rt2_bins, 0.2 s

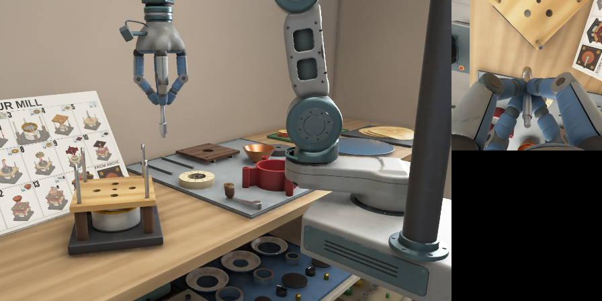R 473 272 279, -1 0 -100, 84 -54 0, 5, tips 0 -11 157, 12 0 157, 0 13 157, -12 0 158. Base. Camera -265 817 397, 68 -69 -26, -71 -70 0

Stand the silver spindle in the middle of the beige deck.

0 128 167 135 128 128 128 255 128 128 128 128 128 128 128 128 128 128 128 128 128 128 128
